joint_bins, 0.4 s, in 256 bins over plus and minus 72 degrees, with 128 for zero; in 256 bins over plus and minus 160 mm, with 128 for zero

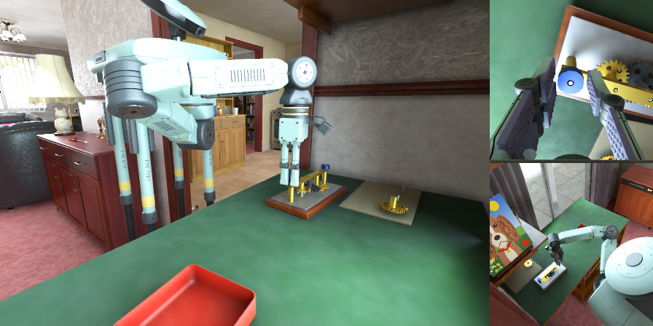R joints 62 110 -74 119 -64 94 43, 615 18 896, 0 0 -100, -30 95 0, 32. Torso joints 551. Base. Camera 931 -485 1083, -67 70 -25, 72 69 -1

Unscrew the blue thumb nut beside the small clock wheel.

128 129 128 127 129 128 211 67 127 128 128 128
